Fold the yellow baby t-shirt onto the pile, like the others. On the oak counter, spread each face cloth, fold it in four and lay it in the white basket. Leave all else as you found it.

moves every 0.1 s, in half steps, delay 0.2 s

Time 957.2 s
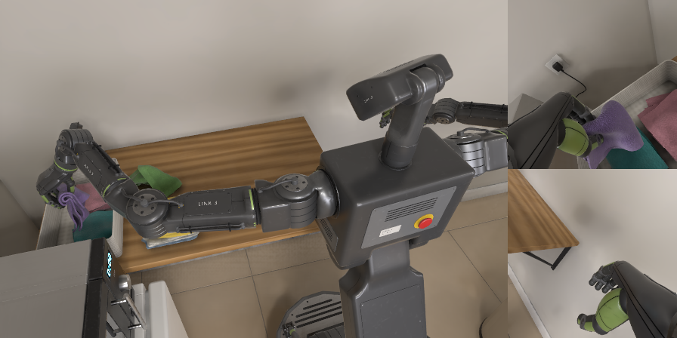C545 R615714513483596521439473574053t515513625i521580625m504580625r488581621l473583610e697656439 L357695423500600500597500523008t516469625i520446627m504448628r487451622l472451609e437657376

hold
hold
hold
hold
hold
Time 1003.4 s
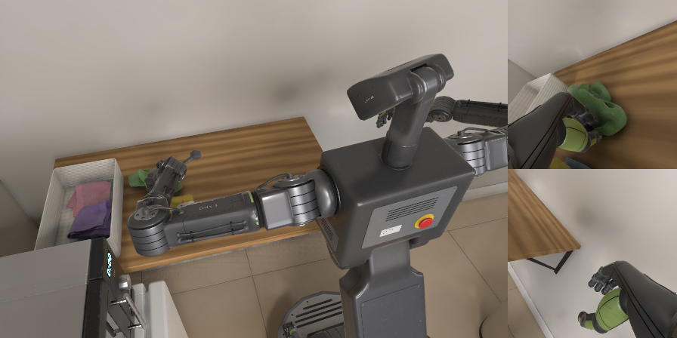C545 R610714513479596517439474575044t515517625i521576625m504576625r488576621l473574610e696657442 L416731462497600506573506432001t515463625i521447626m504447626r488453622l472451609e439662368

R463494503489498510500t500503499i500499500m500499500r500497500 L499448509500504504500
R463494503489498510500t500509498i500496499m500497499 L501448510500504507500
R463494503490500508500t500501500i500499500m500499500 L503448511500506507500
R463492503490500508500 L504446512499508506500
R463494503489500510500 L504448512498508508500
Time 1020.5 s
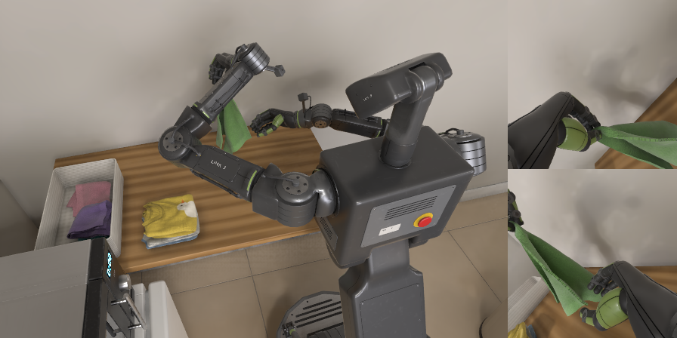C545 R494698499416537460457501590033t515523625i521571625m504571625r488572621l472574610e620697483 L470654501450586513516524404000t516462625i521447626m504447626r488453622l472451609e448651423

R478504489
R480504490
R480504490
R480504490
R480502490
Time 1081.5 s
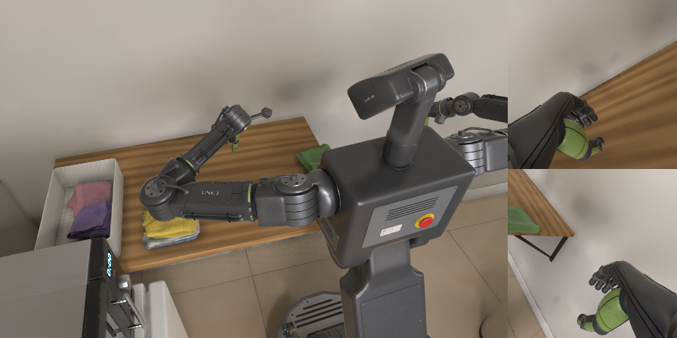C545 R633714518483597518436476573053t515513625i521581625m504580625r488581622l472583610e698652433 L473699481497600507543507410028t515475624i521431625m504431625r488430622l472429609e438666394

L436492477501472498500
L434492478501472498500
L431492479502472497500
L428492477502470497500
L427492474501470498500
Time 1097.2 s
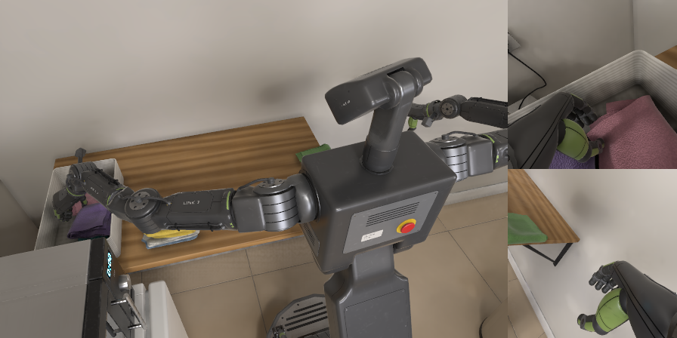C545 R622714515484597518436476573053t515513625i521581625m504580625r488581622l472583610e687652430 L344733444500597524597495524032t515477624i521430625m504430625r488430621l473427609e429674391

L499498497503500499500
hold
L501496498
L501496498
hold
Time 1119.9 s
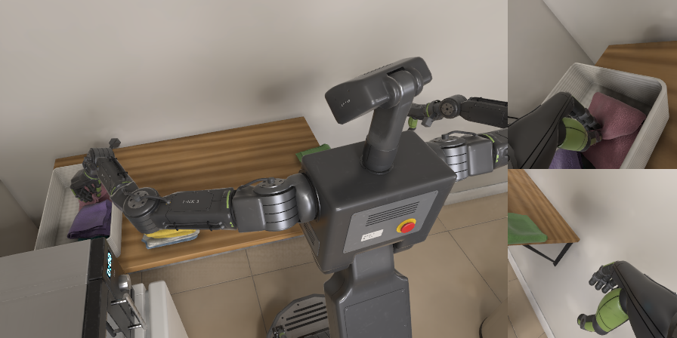C545 R622714515484597518436476573053t515513625i521581625m504580625r488581622l472583610e687652430 L357729457500600501597500475001t515465626i520449626m504449626r488453622l473451609e429672390

L514494492499480490500
L514494492499480490500
L514496492498482492500
L515498491500482493500
L515502491500482493500
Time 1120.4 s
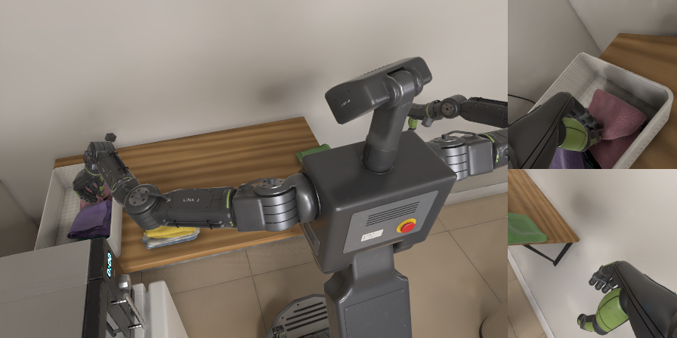C545 R622714515484597518436476573053t515513625i521581625m504580625r488581622l472583610e687652430 L361728455510600500599490494001t515465626i520449626m504449626r488453622l473451609e429672393

L515504491500482493500
L514504492501482494500
L511506493500482496500
L509508494499486497500
L507510497499492497500
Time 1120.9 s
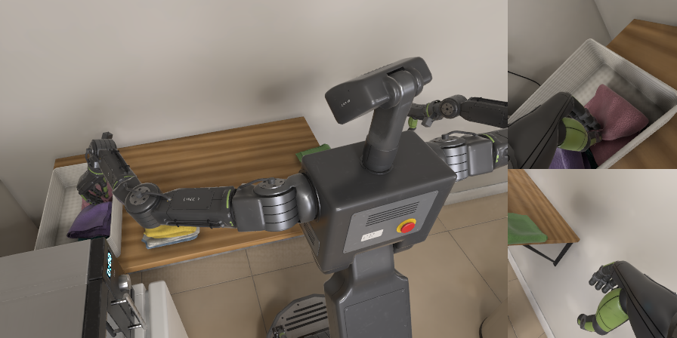C545 R622714515484597518436476573053t515513625i521581625m504580625r488581622l472583610e687652430 L364729454515599502598484509001t514465626i520449626m504449626r488453622l473451609e429672394

L504506498
hold
hold
hold
L498502499t503479492i500510496m500505497r500498500l499498501
L494502499t502491496i501499499m500496499r500492500l498492501
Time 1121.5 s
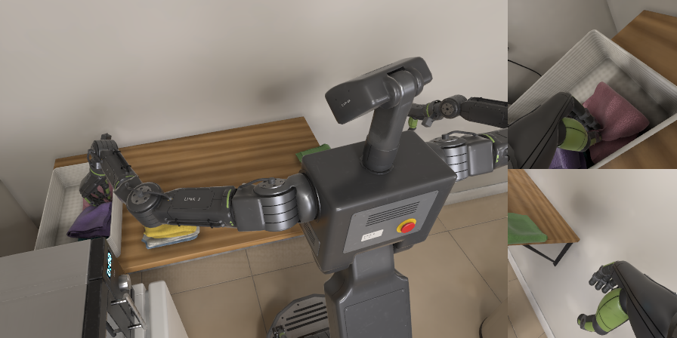C545 R622714515484597518436476573053t515513625i521581625m504580625r488581622l472583610e687652430 L366731453518598503597482518001t514465626i520449626m504449626r488453622l473451609e429673395

L494500499t501505498i501487500m500486500r499482501l499482501
L496500500t501510499i500483500m500487500r500485500l500481500
L497500501t500512500i500483500m500485501r501492499l501486499
L497498498t500507500i500487499m500488500r500493500
L497498498t500502500i500490500m501491500r500494500
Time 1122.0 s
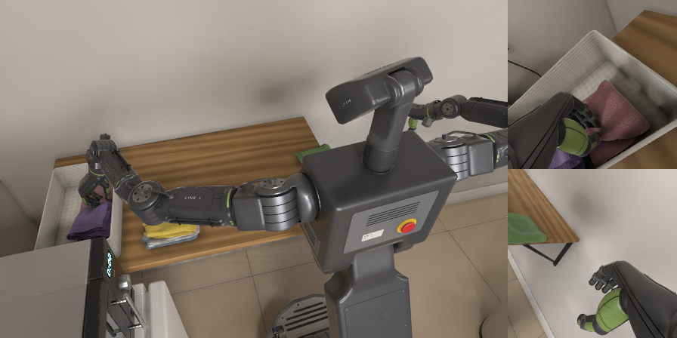C545 R622714515484597518436476573053t515513625i521581625m504580625r488581622l472583610e687652430 L365731453518598503597482518014t515468624i521440625m504439625r487439622l471435610e430673396

L497498498i500493500m501494500
L496496500
Li500497501m500499501
Li500499501m500500501
Li500500501m500501501
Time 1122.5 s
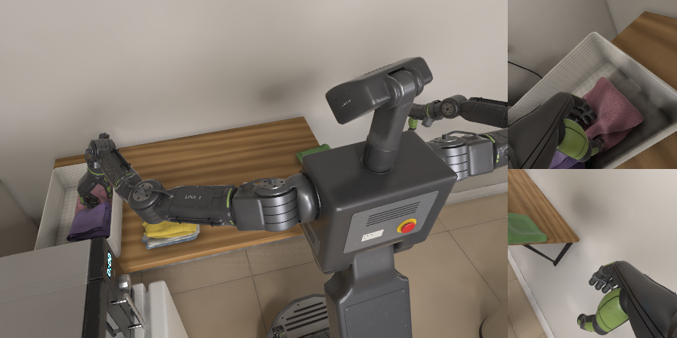C545 R622714515484597518436476573053t515513625i521581625m504580625r488581622l472583610e687652430 L364730454518598503597482518033t515475624i521428624m505427624r488431621l472429609e430673398

L499498497i500501501m500502501
Li500501501m499502501
Li500502501m499502500
L501496498m500502500
L501482498502498504500i500502500m500502500
L501468498502498508500m500502500
L502462497502500508500
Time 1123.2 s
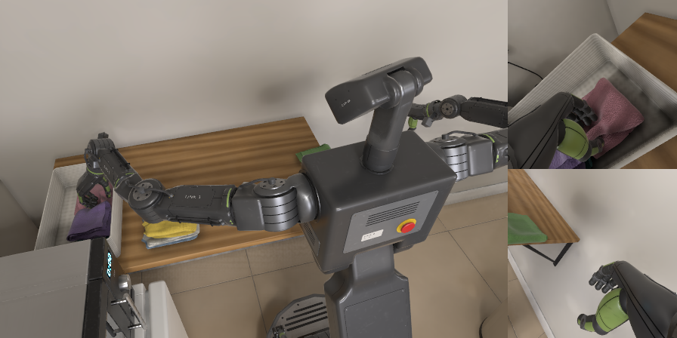C545 R622714515484597518436476573053t515513625i521581625m504580625r488581622l472583610e687652430 L363729454517598503597483518030t515475624i521430626m504430626r488431621l472429609e430672398

L500462496502500508500
L496464495504498509500
L493466496505498508500
L487468494505498508500
L482470491502498508500
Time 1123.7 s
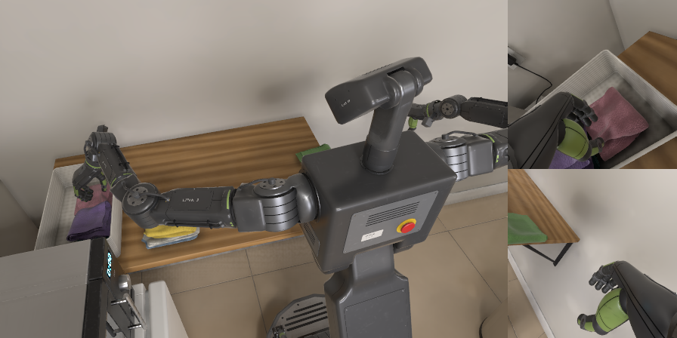C545 R622714515484597518436476573053t515513625i521581625m504580625r488581622l472583610e687651430 L362720453508599506598491519029t515475624i521431626m504432626r488431621l472429609e428670392

L478470489502498508500
L477472488505498508500
L477472488505496508500
L478470489504496509500
L481470488505498508500
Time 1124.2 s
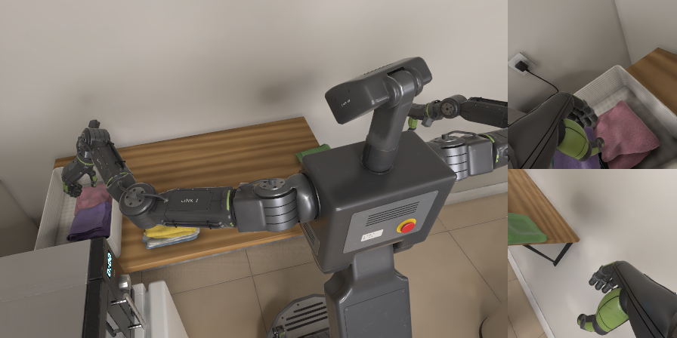C545 R622714515484597518436476573053t515513625i521581625m504580625r488581622l472583610e687652430 L356713451501600510598497521029t515475624i521431626m504432626r488431621l472429609e428668390

L483470485507498507500
L483470482507498507500e496484479
L485472482507498507500
L494482487
hold
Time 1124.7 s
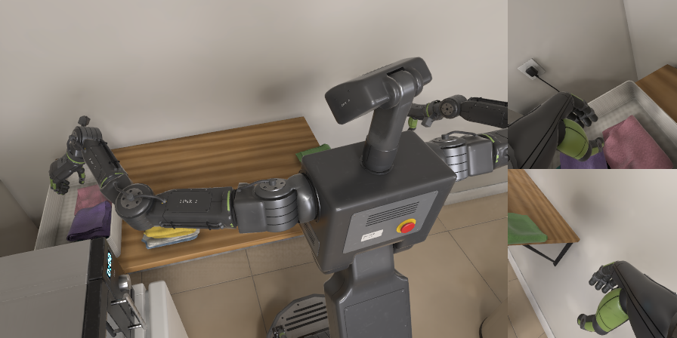C545 R622714515484597518436476573053t515513625i521581625m504580625r488581622l472583610e687652430 L350705448494599515597502523029t515475624i521431626m504432626r488431621l472429609e427665387

hold
hold
hold
L531486503500508500500t500511500i500489499m500488499r500489500l500489500
L562474510497516501500t500523500i500477499m500481500r500481501l499478499
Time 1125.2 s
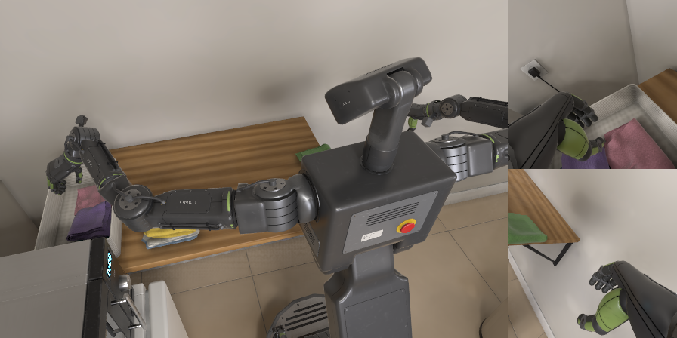C545 R622714515484597518436476573053t515513625i521581625m504580625r488581622l472583610e687652430 L350704447493598516597503523029t515475624i521431626m504432626r488431621l472429609e427664385

L574470513497518501500m500483500l500481498
L576474514498520499500i500488500m500487500r500487500
L575480515497520498500l501498499
L574484517497518498500
L571490518498520499500
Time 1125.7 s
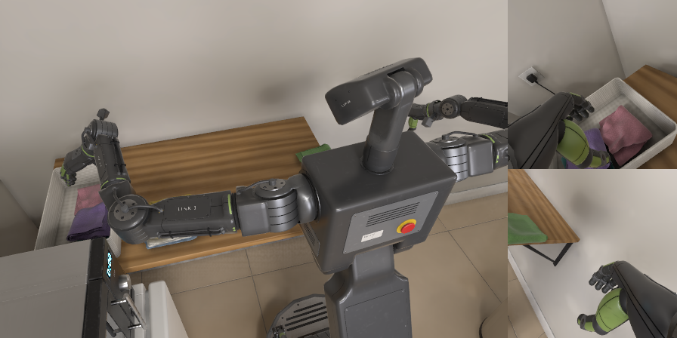C545 R622714515484597518436476573053t515513625i521581625m504580625r488581622l472583610e687652430 L366698450495599515600504508073t515497624i521408625m504410626r488410622l473410609e426662376

L572494516497522501500
L574496517496520500500
L576496518496520500500
L576498518497522501500
L574498517497522501500
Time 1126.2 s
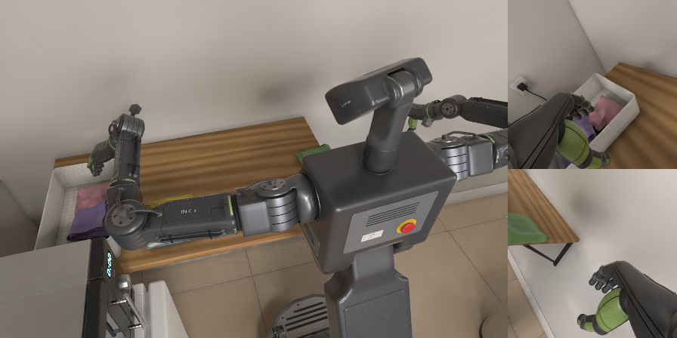C545 R622714515484597518436476573053t515513625i521581625m504580625r488581622l472583610e687652430 L386697456497599513599504490075t515498624i521408626m504408625r488408622l473409608e427661371

L573498519496522500500
L575498520496520500500
L575498520496520500500
L575498520496522500500
L575498520497522501500
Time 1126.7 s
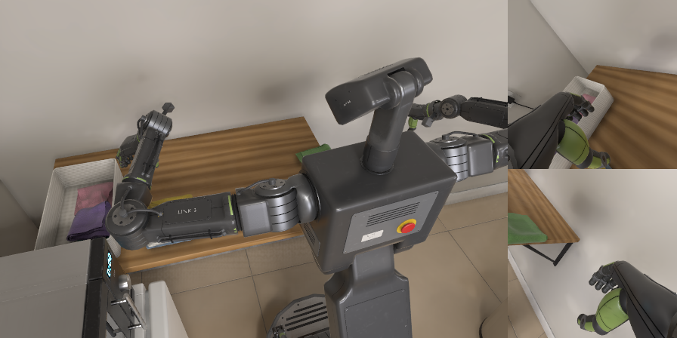C545 R622714515484597518436476573053t515513625i521581625m504580625r488581622l472583610e687652430 L407697461498600510595504470075t515498624i521408626m504408625r488408622l473409608e427661372

L573496519497522501500e499502521
L573496519497522501500e499500528
L571498518496520500500
L571500518496524500500
L570500520497528501500
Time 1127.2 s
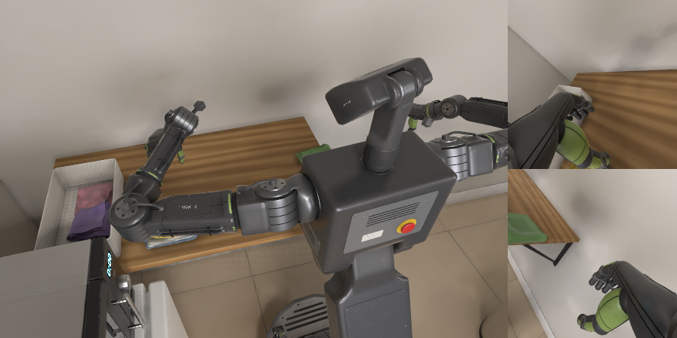C545 R622715515484597518436476573053t515513625i521581625m504580625r488581622l472583610e687652430 L428696467499600506587504450075t515498624i521408626m504408625r488408622l473408608e426662377

L571502518499528502500
L571502518498530499500
L571504518498530499500
L569504517498530499500
L569506517498530499500
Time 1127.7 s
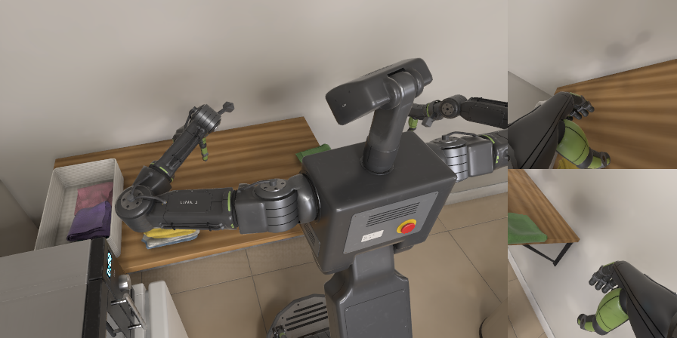C545 R622714515484597518436476573053t515513625i521581625m504580625r488581622l472583610e687652430 L447697472500600504571503429075t515498624i521408626m504408625r488408622l473408608e427665386

L568508519498530499500
L568510519500530500500
L567508517499530502500
L563508515497530501500e510506537
L562508514498530499500e513504536
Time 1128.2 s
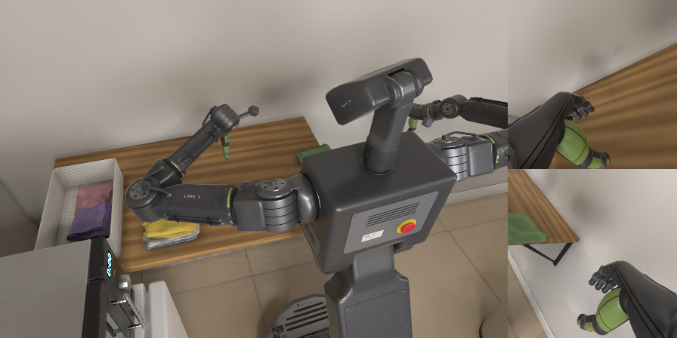C545 R622714515484597518436476573053t515513625i521581625m504580625r488581622l472583610e687652430 L465699477500600502550502413075t515498624i521408626m504408625r488408622l473408608e429669396

L559508515498530499500e512508533
L557508514498530499500e514510534
L554508515497528501500e514508534
L551508513497528501500
L549508511496530500500
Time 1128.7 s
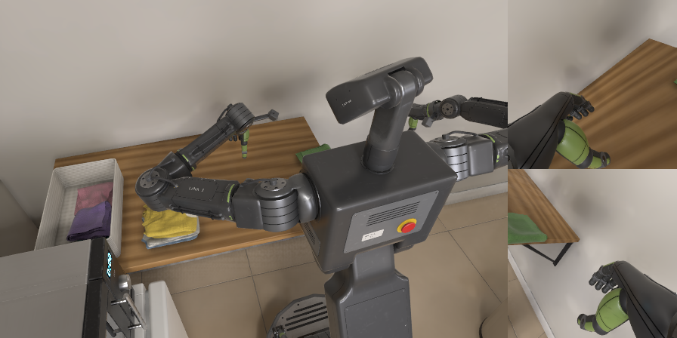C545 R622715515484597518436476573053t515513625i521581625m504580625r488581622l472583610e687652430 L484703482500600500520500402075t515498624i521408626m504408625r488408622l473408608e432671406

L548510510494530501500
L545508511494528501500
L543508510494528501500
L543510510494530501500
L541510509496530500500
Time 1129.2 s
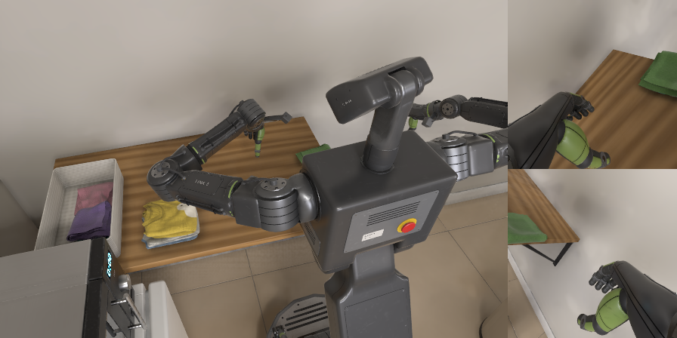C545 R622714515484597518436476573053t515513625i521581625m504580625r488581622l472583610e687652430 L496705486498600495495495400075t515498624i521408626m504408625r488408622l473408608e437673416

L541510509496528500500
L541510509494528501500
L541510509494530501500
L541510509496530500500
L541508509496530500500
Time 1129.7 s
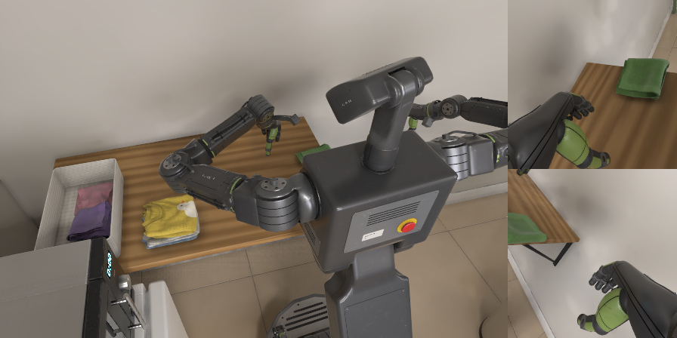C545 R622714515484597518436476573053t515513625i521581625m504580625r488581622l472583610e687651430 L509709489494599490465489407075t515498624i521408626m504408625r488408622l473408608e443675424

L544508508496528502500
L546508509496528502500
L546508509494530501500
L548508510493528503500
L550508510494528506500e545490542
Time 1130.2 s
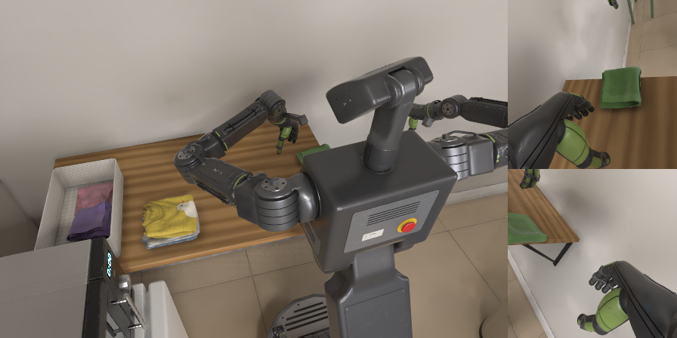C545 R622714515484597518436476573053t515513625i521581625m504580625r488581622l472583610e687651430 L520711492490599488443484419075t515498624i521408626m504408625r488408622l473408608e451676433

L553506509495528509500
L553504509495528509500
L555504510495526509500
L556506508495526509500
L556506508495528509500
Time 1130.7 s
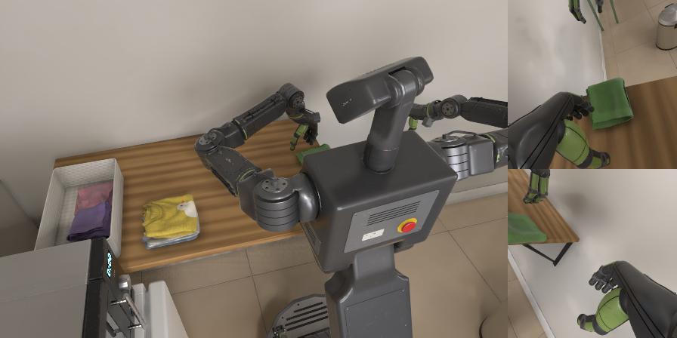C545 R622714515484597518436476573053t515513625i521581625m504580625r488581622l472583610e687651430 L536714496479597486423475441075t515498624i521408626m504408625r488408622l473408608e464674445

L558504509495528509500
L558504509495528509500
L554504507495526509500
L533502504497516505500
L510498499
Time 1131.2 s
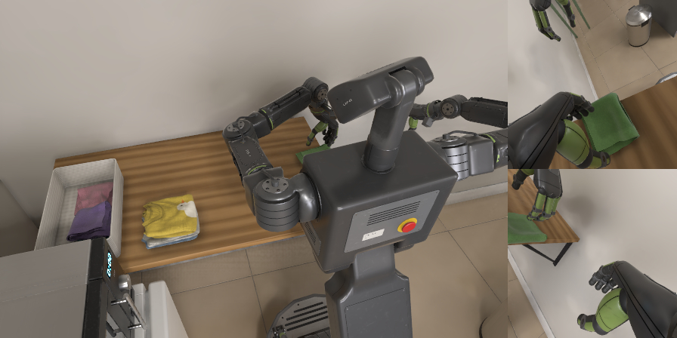C545 R622714515484597518436476573053t515513625i521581625m504580625r488581622l472583610e687651430 L550716499468594487414465463075t515498624i521408626m504408625r488408622l473408608e483672454

hold
hold
hold
hold
L499500497
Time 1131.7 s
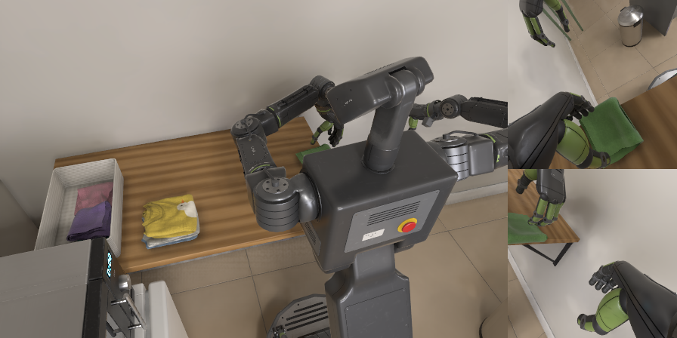C545 R622714515484597518436476573053t515513625i521581625m504580625r488581622l472583610e687651430 L554716499465593488412463469075t515498624i521408626m504408625r488408622l473408608e489671456

hold
hold
hold
L506504501499502502500t500509500i500493500m500490500r500490500l499490496e516490505
L515512507499504506500e531482510
L518514509499504506500t500507500i500493500l499493497e539486510
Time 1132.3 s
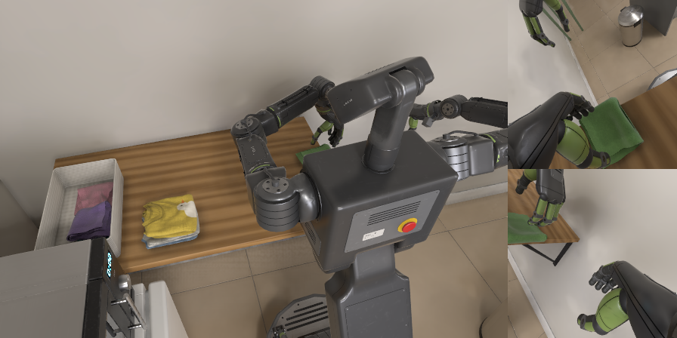C545 R622714515484597518436476573053t515513625i521581625m504580625r488581622l472583610e687651430 L554716499465593488412463469075t515498624i521408626m504408625r488408622l473408608e489671456

L516516508499504506500l500497498e536492506
L510516506499504506500e533498504
L507518504500504504500e528502503
L504520500500502504500
L503520499500502504500
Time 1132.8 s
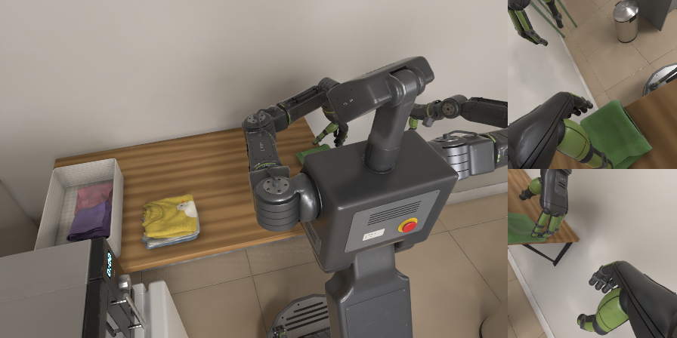C545 R622714515484597518436476573053t515513625i521581625m504580625r488581622l472583610e687651430 L558720502460591488414458473094t515508624i521399626m504398625r487398622l473401605e497668457

L503522499499500506500
L503522499499500506500
L501524498500500504500
L501524498500500504500
L498526499499500506500
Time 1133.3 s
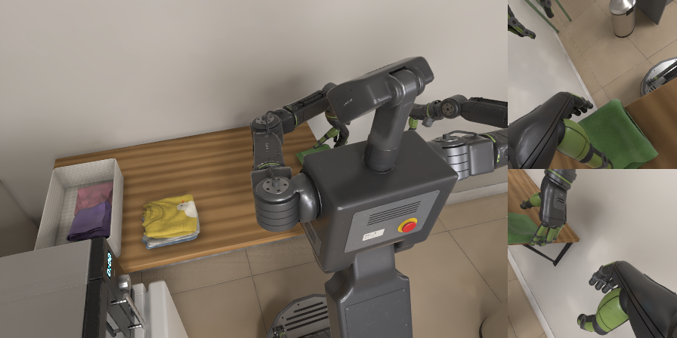C545 R622714515484597518436476573053t515513625i521581625m504580625r488581622l472583610e687651430 L560727503454588487416452475094t515508624i521399626m504398625r487398622l473402606e503670458

L499526497499500506500
L498524496498500508500
L495522497498500508500
L490512494496500510500
L484504492498500511500
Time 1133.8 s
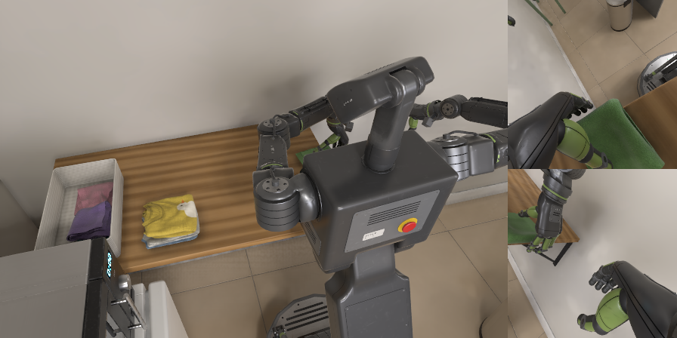C545 R622714515484597518436476573053t515513625i521581625m504580625r488581622l472583610e687651430 L560735503449585485419447476094t515508624i521399626m504398625r487398622l473402606e508673457

L481498493499500509500
L481496493498500508500
L485488493499500506500
L494478494
L496470495499500502500
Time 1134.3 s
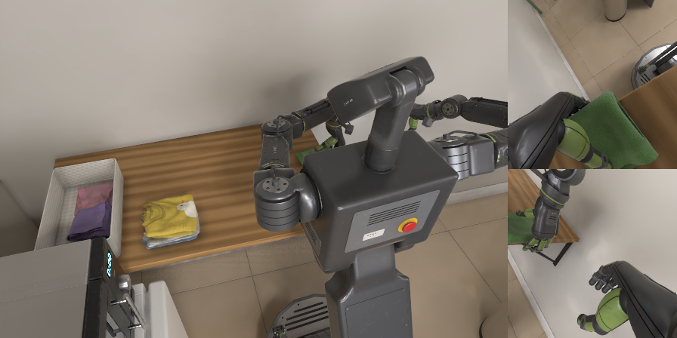C545 R622714515484597518436476573053t515513625i521581625m504580625r488581622l472583610e687651430 L555736502442579483424439477094t515508624i521399626m504398625r487398622l473402606e509673457

L495468497499500502500
L493470496
L490472494
L490474494501500498500
L490476494
